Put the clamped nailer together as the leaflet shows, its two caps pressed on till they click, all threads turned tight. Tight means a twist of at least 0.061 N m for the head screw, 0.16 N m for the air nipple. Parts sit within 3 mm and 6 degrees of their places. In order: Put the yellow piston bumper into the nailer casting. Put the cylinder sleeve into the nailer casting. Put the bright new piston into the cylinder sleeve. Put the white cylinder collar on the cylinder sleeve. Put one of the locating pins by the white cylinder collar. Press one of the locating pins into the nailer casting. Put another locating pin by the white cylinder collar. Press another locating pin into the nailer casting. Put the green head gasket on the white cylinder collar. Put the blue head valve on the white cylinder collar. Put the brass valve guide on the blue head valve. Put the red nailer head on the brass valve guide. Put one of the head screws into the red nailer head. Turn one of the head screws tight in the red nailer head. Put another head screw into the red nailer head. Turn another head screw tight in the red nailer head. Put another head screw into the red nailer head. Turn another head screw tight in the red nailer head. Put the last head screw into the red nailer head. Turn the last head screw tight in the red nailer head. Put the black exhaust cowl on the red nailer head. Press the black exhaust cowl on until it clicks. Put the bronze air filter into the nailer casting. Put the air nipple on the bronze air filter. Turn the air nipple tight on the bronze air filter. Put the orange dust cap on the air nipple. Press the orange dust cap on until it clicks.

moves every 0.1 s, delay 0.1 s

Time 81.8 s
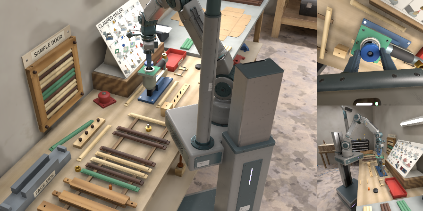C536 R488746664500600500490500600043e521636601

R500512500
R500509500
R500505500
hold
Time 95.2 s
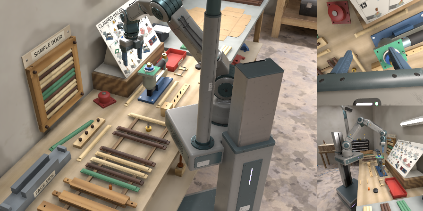C536 R467742660501600500573500569080e508643593

R467517495500518501500
R467520495500518500500e474526496
R467524495500518500500
R466527495500518500500
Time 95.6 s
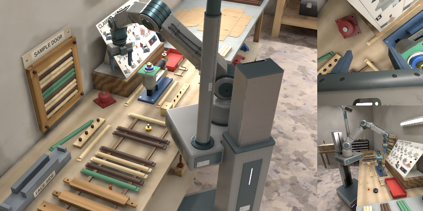C536 R453749658501600500588500547080e498652592

R467529495500518501500
R467531495500518501500
R468535495500517500500
R471538496500516500500
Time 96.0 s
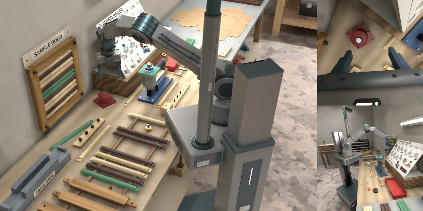C536 R439762656500600500597500523080e488665592

R479537497500511501500e484532501
R489530498501506501500
R496517499
hold
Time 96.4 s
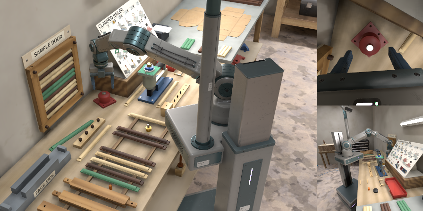C536 R432776654500600500600500509080e481678593

hold
hold
R501509500
R502518500500500500497
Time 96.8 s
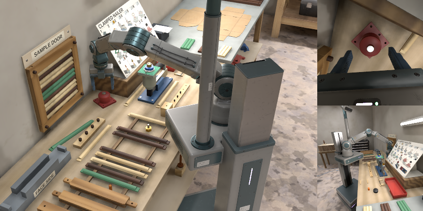C536 R431776655500600500600500509080e481679593

R502521500
R500517500
R500515499
R500516500500500500497
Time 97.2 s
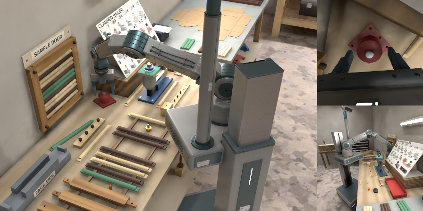C536 R432785655500600500600500509077e479683594

R500516500
R500515500
R500509500
hold
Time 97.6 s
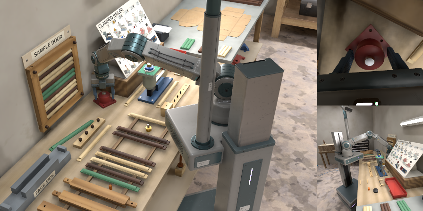C536 R432791655500600500600500509074e478687595

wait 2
R500500500500500500460
R500500500500500500460
R501500500500500500460
R501500500500500500490
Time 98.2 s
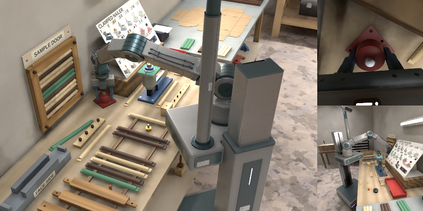C536 R432791655500600500600500509059e478687596

R500500500500500500490
R500500500500500500490
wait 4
R500485500
R500469500e505483494
R500454500e507476492
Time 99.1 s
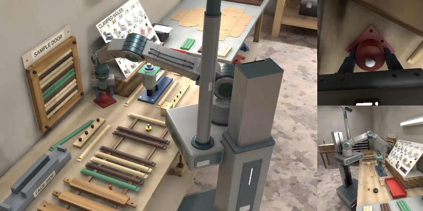C536 R432790655500600500600500509059e478686595

R501448499e509473492
R504445498500499500500e511469492
R510447496500498500500e514467490
R520452492500496500500e518463487
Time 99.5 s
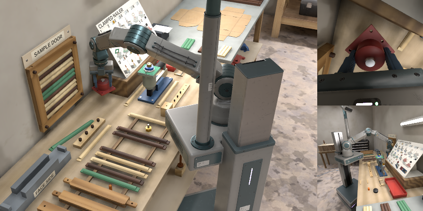C536 R432769654500600500600500509059e482675592

R530457490500494500500e522460485
R537461490500492500500e525459485
R540463493500492499500
R543467499499491499500
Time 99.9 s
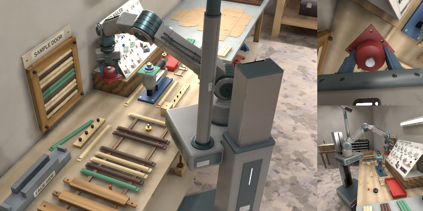C536 R443751651499600500599501517059e492658585

R545470506499491499500
R547476513500490500500
R548483518500490500500e526478507
R550491521500490500500e522484510
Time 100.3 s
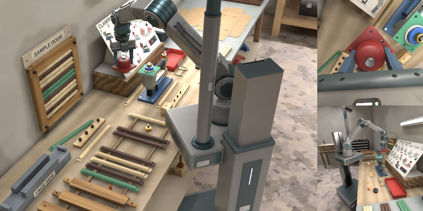C536 R462738653500600500595500530059e504644585

R549498522500490499500
R546507520500490499500
R540515517500492500500
R524521510500495500500
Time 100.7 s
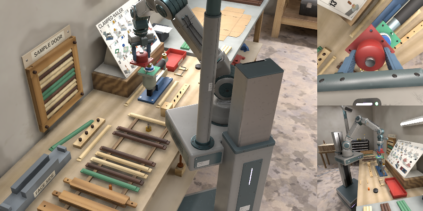C536 R482737662500600500590500544059e513638590

R509520503
R500513500
hold
hold
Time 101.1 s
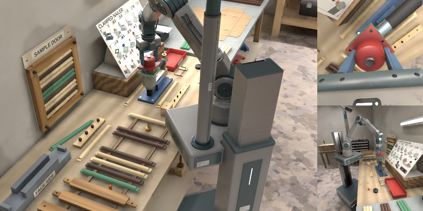C536 R488745664500600500588500548059e512639595

hold
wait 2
R500500499
R500501499
R500502499
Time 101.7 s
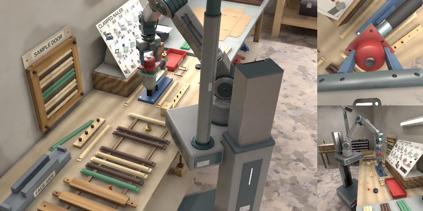C536 R488745664500600500588500548059e512639595

R501502500
R501502500
R500502500
R500502500
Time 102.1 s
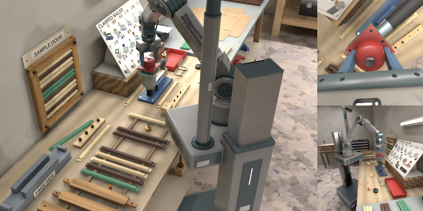C536 R488746664500600500588500548059e512640595

R500501500
hold
hold
R500504500
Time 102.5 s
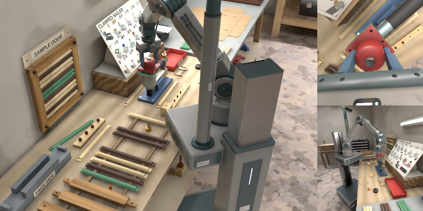C536 R488747664500600500588500548059e512640595

R500507500
R500506500
hold
hold
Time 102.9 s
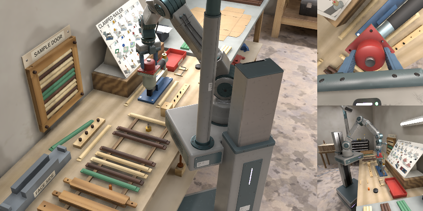C536 R488749664500600500588500548059e511641596

R501500500500500500511
hold
hold
hold
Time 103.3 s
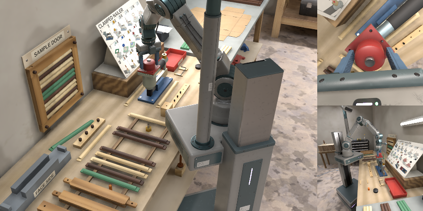C536 R488750664500600500588500548070e511641596

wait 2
R500492500
R500483500e504495493
R500474500
R501471500500499500484
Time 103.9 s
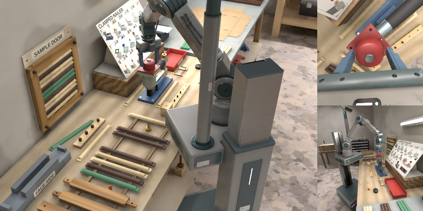C536 R488745664500600500588500548070e512640595

R509476501500493500500
R518485502500486500480
R523493503500483500500
R523499503500482500487
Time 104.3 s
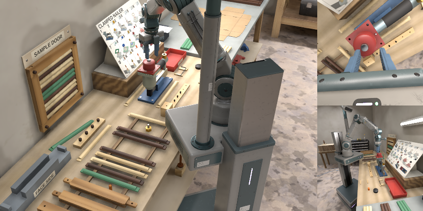C536 R493736665500600500581500559042e518635593

R522504503500482500500
R523509503500482500493
R524514503500482499500
R523518503500483499500
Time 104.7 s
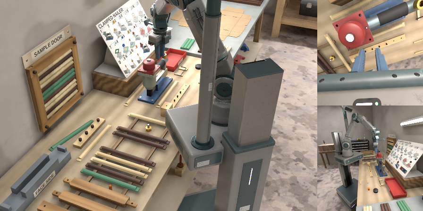C536 R503739666500600500563500578022e525632596

R523525503500483500500e500503513
R523531503500482500500
R523538503500482500500
R523543503500483500500
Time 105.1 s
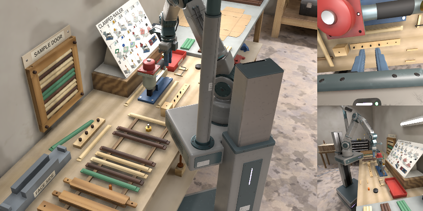C536 R512750667500600500541500591022e525633601

R523546503500483500500
R522546503500482500500
R521547503500483500500e500519537
R519547502500486500500e502522538
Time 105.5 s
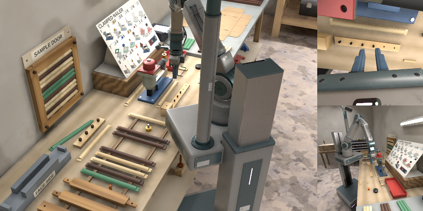C536 R521769669500600500516500599022e525639615

R513541502501490500500e503520533
R507531501501494500500e503517526
R503517500e501510514
Re501504505
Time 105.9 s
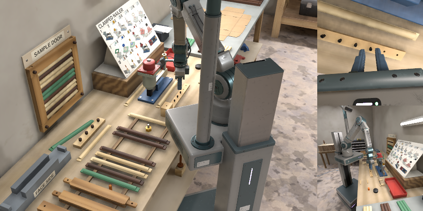C536 R526785669501600500504500600022e526647629

R500500500
hold
R500501500
R500506500
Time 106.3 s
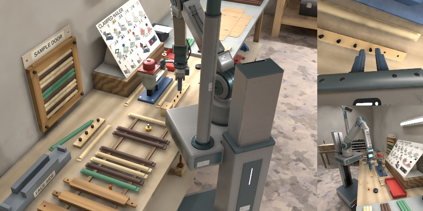C536 R526786669500600500504500600022e526648630

R501511500
R501513501
R500511501
R500506500
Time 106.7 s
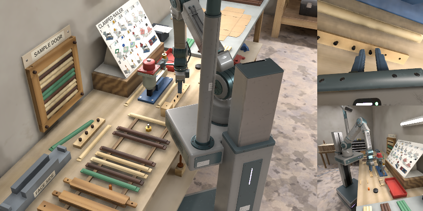C536 R527790670501600500504500600022e526651633

R500502500
hold
hold
R500500500500500501478
hold
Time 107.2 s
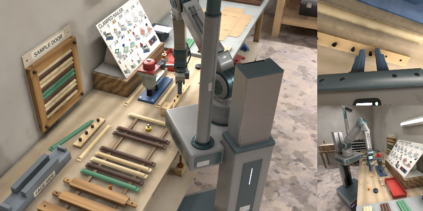C536 R526791670500600500504500600022e526652634

hold
hold
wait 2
R500491500
R500482500
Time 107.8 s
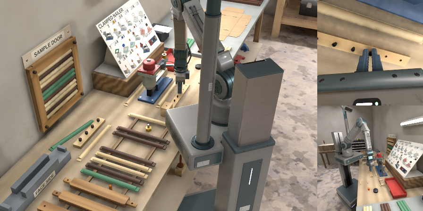C536 R527791669500600500504500600007e527652635

R500473500e496484478
R499467500e496482473
R492459498500496499500e499477467
R486453496499491499500e503475464
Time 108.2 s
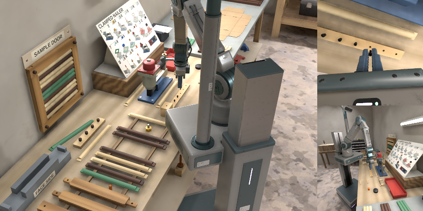C536 R526781670499600500504500600007e526645627

R480451496500488500500e505476463
R477452496500486500500
R475453495500485500500
R474454495499485500500
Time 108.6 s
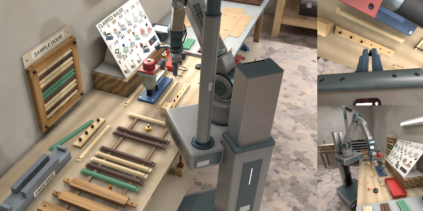C536 R519761668500600500488499599007e529635612

R474454495500485500500
R473456495500484500500
R472463494500483500500
R470472494500482500500
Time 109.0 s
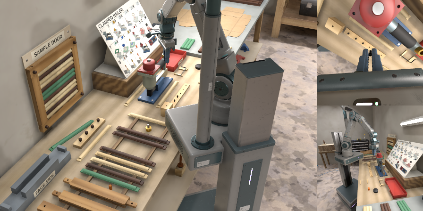C536 R508741665500600500466500594007e535629601

R469481494500482500500
R469488493500482500500
R470496493499482500500
R470501494499482500500e485507501
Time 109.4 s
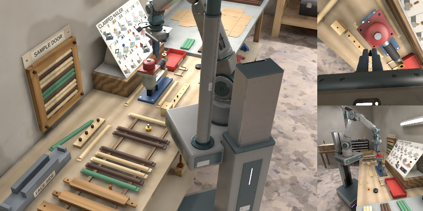C536 R495732663500600500443500582007e535628599

R470509495500482500500
R470516493500483500500
R474523494500485501500
R479526496500487501500
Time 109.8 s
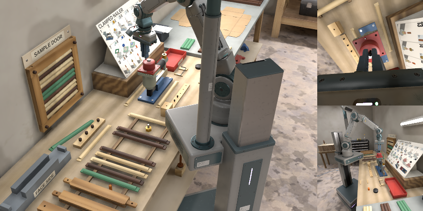C536 R482735660501600500423501564007e528632600

R488523498
R495517499500497500500
R500509500
hold
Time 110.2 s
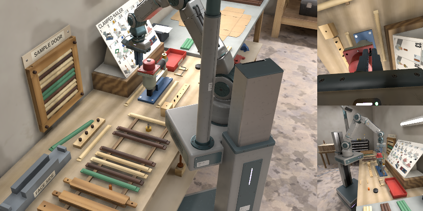C536 R476745659500600500416500555007e522636603

hold
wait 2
R501501500
hold
R501502500
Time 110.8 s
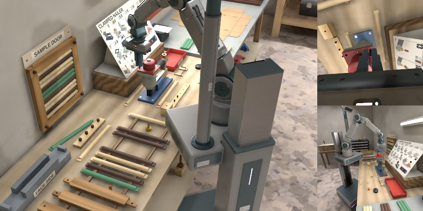C536 R477746659500600500416500554007e522636604

R500502500
R500503500
hold
R500502500
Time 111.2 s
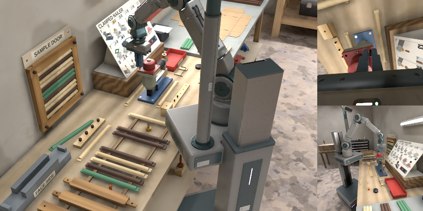C536 R477747659500600500416500554007e521636604

R500502500
hold
hold
hold
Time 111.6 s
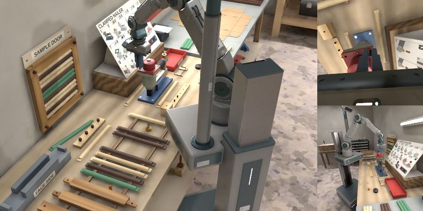C536 R477748659500600500416500554007e521636604

R500505500
R500509500
R500508500
hold
hold
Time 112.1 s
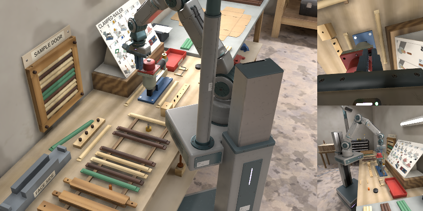C536 R477750659500600500416501554007e520637605

R500500500500520500500
R499500501501541500500e489503490
R499500501501550500500
R500500502500550500500
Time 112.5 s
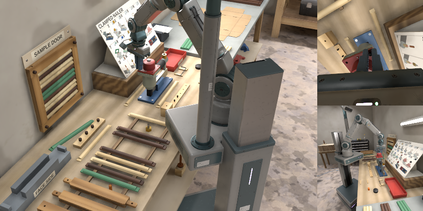C536 R476750659500600500435500576007e518638603

R500500502500550500500e487506490
R500500502500550500500
R501500502500550500500
R501500502500543500510e488506490
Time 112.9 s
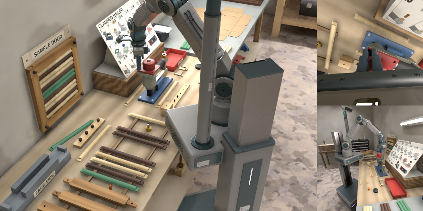C536 R476750660500600500501500600007e513640599

R501500500500507500505
R500500499500468500500
R501500499500447500500
R500500498500443500500
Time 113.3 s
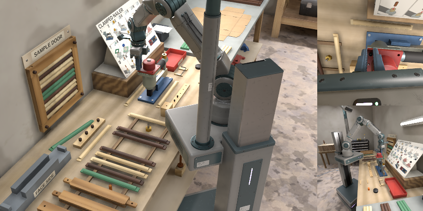C536 R476750660500600500515500599012e512640598

R500500497500442500500e512495510
R501500498500442500500
R502500498500443500500
R502500499500451500488
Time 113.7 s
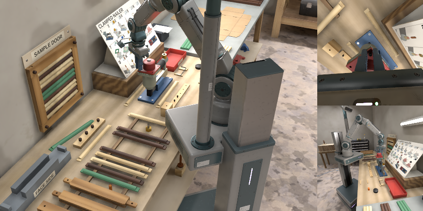C536 R476750659500600500437500578012e518638603

R500500500500489501500
R499501501500531500500e491503492
R499501501500553500500
R499501501500557500500
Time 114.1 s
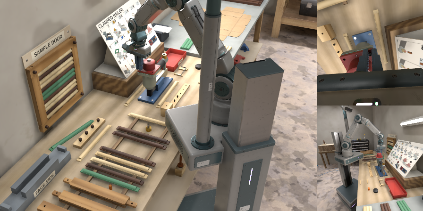C536 R477750659500600500423500564007e519638604

R499501502500558500500e485506488
R500501502500558500500
R500501502500558500500
R501500502500550500510e486507489
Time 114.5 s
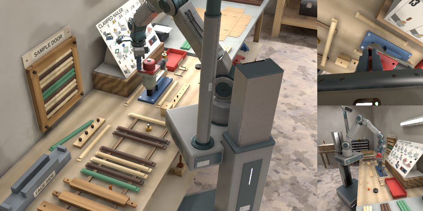C536 R476750660500600500495500600007e514640599

R500501501500512500505
R500501499500470500500
R501500499500447500500
R501499498500443500500e513494511
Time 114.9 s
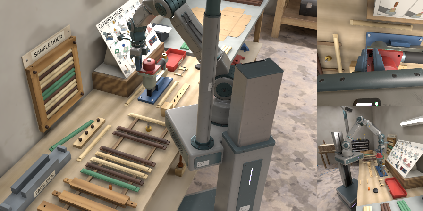C536 R476751660500600500515500599012e512641598

R500500497500443500500
R500500498500443500500
R502500499500442500500
R502500499500450500488e510497508
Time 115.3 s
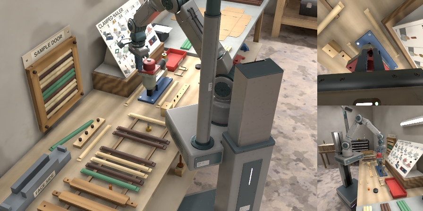C536 R476751659500600500437500578012e518638603

R500500500500489500500
R499500500500531500500
R499500501500553500500
R499500501500557500500e486505488
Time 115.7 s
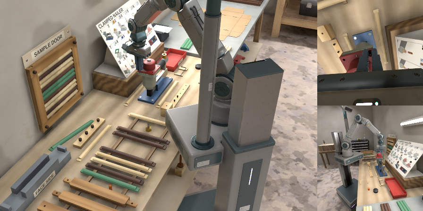C536 R477751659500600500423500564007e519638604

R499500502500558500500
R500500502500558500500
R500500502500557500500e485507487
R500500502500549500510
